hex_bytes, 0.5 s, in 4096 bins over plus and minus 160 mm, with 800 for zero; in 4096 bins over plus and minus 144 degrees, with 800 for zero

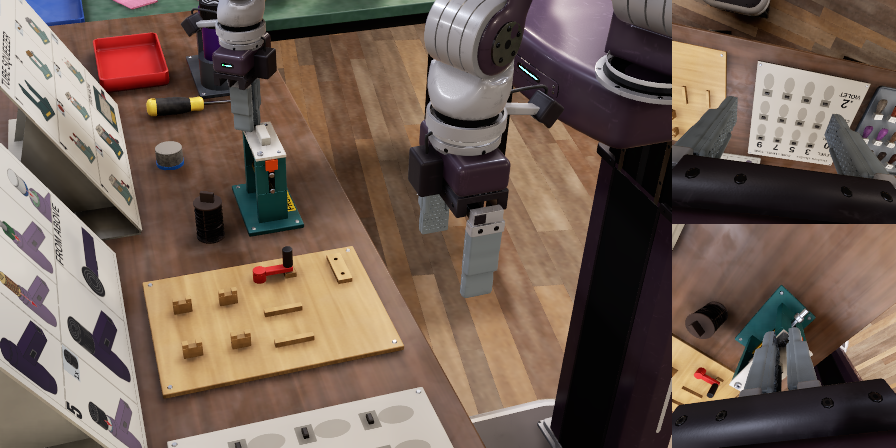R -134 641 1192, 0 100 0, 36 0 93, 13. L 112 517 697, 0 100 0, 29 0 -96, 94. Base. Camera 767, 0 57 82, 100 0 0

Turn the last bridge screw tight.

80280080A80580075AFFF800800800800800800000800800800
